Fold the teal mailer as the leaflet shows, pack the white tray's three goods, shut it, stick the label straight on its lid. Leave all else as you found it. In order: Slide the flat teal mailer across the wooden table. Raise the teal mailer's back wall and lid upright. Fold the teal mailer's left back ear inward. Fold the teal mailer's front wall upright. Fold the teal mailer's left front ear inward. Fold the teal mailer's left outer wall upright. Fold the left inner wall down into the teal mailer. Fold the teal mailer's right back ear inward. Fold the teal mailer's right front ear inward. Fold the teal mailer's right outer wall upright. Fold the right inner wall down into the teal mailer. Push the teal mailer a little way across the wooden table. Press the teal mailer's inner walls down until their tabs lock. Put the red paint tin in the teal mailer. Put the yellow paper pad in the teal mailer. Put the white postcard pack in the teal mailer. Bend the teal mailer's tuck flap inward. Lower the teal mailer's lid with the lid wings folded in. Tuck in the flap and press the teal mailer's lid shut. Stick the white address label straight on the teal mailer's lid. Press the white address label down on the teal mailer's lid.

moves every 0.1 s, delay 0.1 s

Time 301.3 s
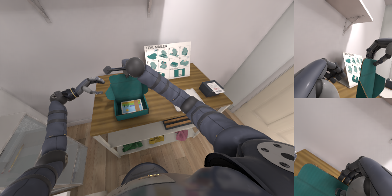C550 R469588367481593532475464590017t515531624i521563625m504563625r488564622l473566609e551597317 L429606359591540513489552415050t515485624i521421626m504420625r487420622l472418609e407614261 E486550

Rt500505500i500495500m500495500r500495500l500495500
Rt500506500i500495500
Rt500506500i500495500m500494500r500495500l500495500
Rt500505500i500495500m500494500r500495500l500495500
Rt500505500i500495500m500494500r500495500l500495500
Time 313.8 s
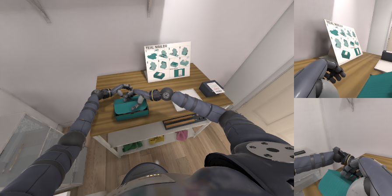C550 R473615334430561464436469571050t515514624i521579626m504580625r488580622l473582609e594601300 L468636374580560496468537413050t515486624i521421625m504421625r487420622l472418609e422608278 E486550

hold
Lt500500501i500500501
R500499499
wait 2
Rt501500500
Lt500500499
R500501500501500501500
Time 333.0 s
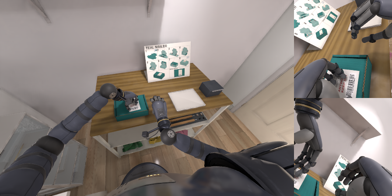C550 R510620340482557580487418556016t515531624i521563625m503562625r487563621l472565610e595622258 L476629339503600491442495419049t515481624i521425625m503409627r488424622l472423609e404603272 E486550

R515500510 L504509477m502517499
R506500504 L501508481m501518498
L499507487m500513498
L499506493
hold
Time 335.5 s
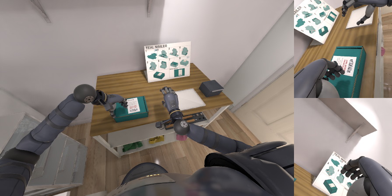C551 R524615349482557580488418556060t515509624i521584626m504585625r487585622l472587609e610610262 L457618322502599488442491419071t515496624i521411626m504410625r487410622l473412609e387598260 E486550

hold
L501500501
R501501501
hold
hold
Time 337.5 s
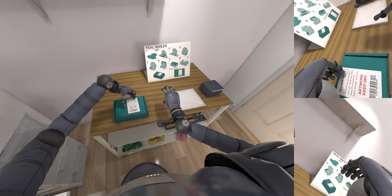C551 R525615349482557580488418556060t515509624i521584626m504585625r487585622l473587609e611609262 L470628350501599487439491421071t515496624i521411626m504410625r487410622l473412609e406599277 E486550

L501509500
L500508499
Lm499497502
L499508499m499496502
Lm499495502
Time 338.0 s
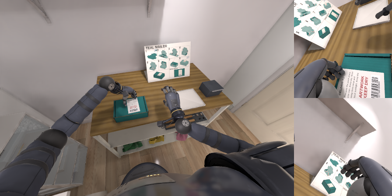C550 R526615350482557580488418556060t515509624i521584626m504585625r487585622l473587609e611609263 L471630352502599490439494421068t515496624i521411626m504414624r487410622l473412609e407600278 E486550

Lm499494502
Lm499493502
L499506499t500503501i500497500m499489503r500497500l499494498
L498500499t500511500i500488499m499481501r500490500l499491497
L498493499t500515499i500484499m499470500r500485500l499486494
L498488500m500470497r500488500
L497482498t500506499m501491498r500493500l500492496
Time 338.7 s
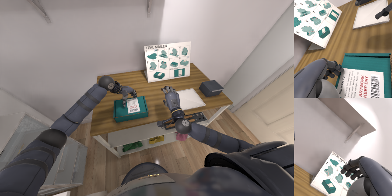C550 R526615349482557580488418556060t515509624i521584626m504585625r487585622l473587609e611609263 L470629351502599489439492421094t515506624i521399625m503396626r487400622l472403606e407599278 E486550

L490481492m501506501
L481483486m500510502l500498499
L470484480m500507501
L462484474e466493477
L455485468
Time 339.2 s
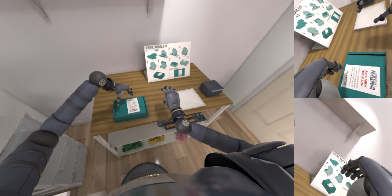C550 R525615349482557580488418556060t515509624i521584626m504585625r487585622l473587609e611609263 L463620346502599488439492421096t515512623i521394624m504392625r487393622l472395602e399597274 E486550

L451486464
L450487463
L453489466
L471494478
L490498492
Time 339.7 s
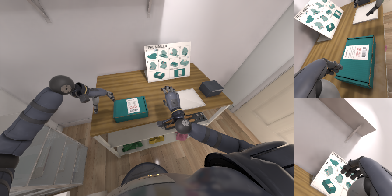C550 R526615349482557580488418556060t515509624i521584626m504585625r487585622l473587609e611609263 L438612328502599489439492421096t515512623i521394624m504394625r487393622l472395602e379592254 E486550

hold
hold
hold
hold
L499500500
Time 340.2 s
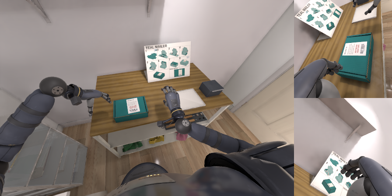C551 R526615349482557580488418556060t515509624i521584626m504585625r487585622l473587609e611609262 L435612325502599488439491421096t515512623i521394624m504394625r487393622l472395602e377591252 E486550

L499500500
hold
hold
hold
L500500500
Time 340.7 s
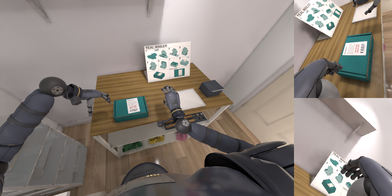C550 R526615349482557580488418556060t515509624i521584626m504585625r487585622l473587609e611609263 L435612325502599488439491421096t515512623i521394624m504394625r487393622l472395602e377591252 E486550

hold
hold
hold
hold
hold
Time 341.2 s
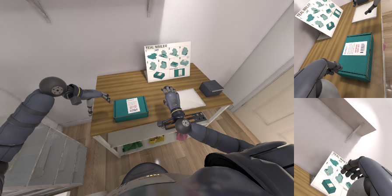C550 R526615349482557580488418556060t515509624i521584626m504585625r487585622l473587609e611609263 L435612325502599488439491421096t515512623i521394624m504394625r487393622l472395602e377591252 E486550

done
